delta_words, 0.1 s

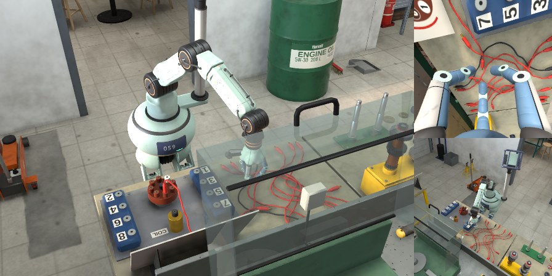R 137 1089 1191, -1 100 -1, 38 1 92, 32, tips 0 -24 147, 21 12 146, -21 12 147. Base. Camera 1280, -2 60 80, 100 3 0

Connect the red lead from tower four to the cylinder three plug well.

R right 19 down 33 near 1 ccw 15 open 1t500500500i500500500m500500500
